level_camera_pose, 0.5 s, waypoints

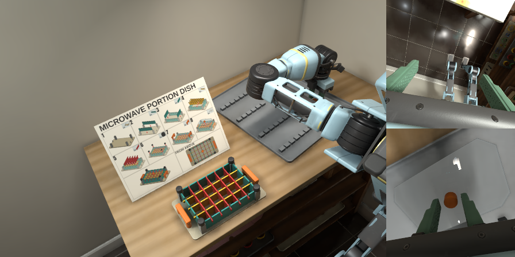R 411 873 992, 1 100 0, 45 0 -89, 38. L 399 658 48, 0 100 0, -59 0 81, 110. Base. Camera 905, -9 70 71, 99 13 0
R603718498501600500545500411038 L600664262500600500441500581110 B500500500

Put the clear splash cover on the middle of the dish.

R603720498501600501545500411038
